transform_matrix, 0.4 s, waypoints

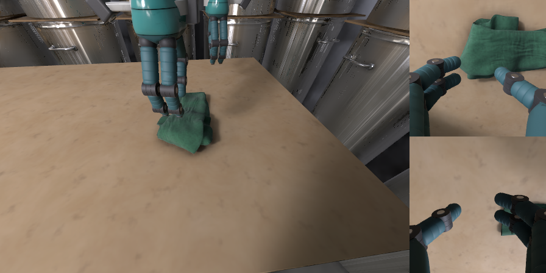R 510 -399 891, -1 0 -100, -85 53 1, 40, tips 0 -29 145, 12 28 146, -12 28 147. L 367 -169 903, 0 -1 -100, 65 -76 0, 40, tips 0 29 145, 12 -28 146, -12 -28 147. Base. Head -42 45. Camera 169 -54 1035, 53 -47 -71, -67 -74 0
right matrix: -0.533 -0.846 -0.010 0.510 -0.846 0.533 -0.001 -0.399 0.006 0.008 -1.000 0.891; gripper: 0.040; thumb: 0.000 -0.029 0.145; index: 0.012 0.028 0.146; middle: -0.012 0.028 0.147
left matrix: 0.764 0.646 -0.004 0.367 0.646 -0.764 -0.008 -0.169 -0.008 0.004 -1.000 0.903; gripper: 0.040; thumb: 0.000 0.029 0.145; index: 0.012 -0.028 0.146; middle: -0.012 -0.028 0.147
base: 0.000 0.000 0.000
head: -0.731 0.785

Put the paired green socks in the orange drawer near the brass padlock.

right matrix: -0.533 -0.846 -0.010 0.510 -0.846 0.533 -0.001 -0.399 0.006 0.008 -1.000 0.892; gripper: 0.039
left matrix: 0.763 0.646 -0.003 0.396 0.646 -0.763 -0.009 -0.201 -0.008 0.005 -1.000 0.910; thumb: 0.000 0.030 0.145; index: 0.012 -0.028 0.147; middle: -0.012 -0.028 0.146
head: -0.728 0.785
